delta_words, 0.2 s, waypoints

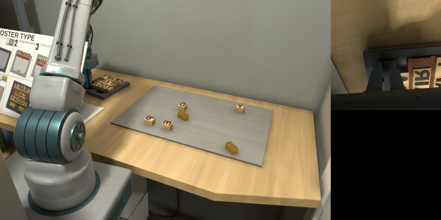R -321 471 1011, 1 100 1, 53 -1 85, 11. Base. Camera 503, 1 51 86, 100 -2 0

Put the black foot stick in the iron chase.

R right 0 tipaway 0 open 5 B500500500
